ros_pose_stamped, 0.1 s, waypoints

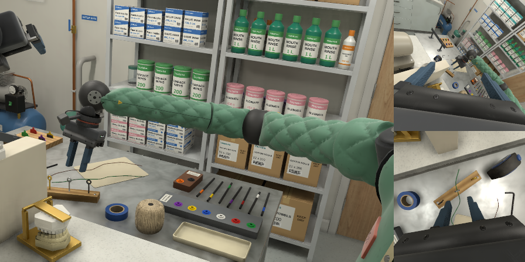R 892 -342 95, 11 25 -96, 99 -5 10, 38. L 781 -8 452, 47 -79 -40, -70 -60 38, 110. Camera 263 478 577, 30 -90 -33, -93 -35 11
right_pose: {position: {x: 0.8917, y: -0.3425, z: 0.0953}, orientation: {x: -0.713, y: -0.687, z: -0.126, w: 0.052}}
right_gripper: {position: 0.0376}
left_pose: {position: {x: 0.7807, y: -0.0079, z: 0.4516}, orientation: {x: 0.797, y: -0.252, z: 0.409, w: 0.368}}
left_gripper: {position: 0.1100}

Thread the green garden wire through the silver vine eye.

right_pose: {position: {x: 0.8861, y: -0.3553, z: 0.1170}, orientation: {x: -0.744, y: -0.640, z: -0.170, w: 0.094}}
right_gripper: {position: 0.0465}
left_pose: {position: {x: 0.7804, y: -0.0078, z: 0.4514}, orientation: {x: 0.796, y: -0.251, z: 0.409, w: 0.368}}
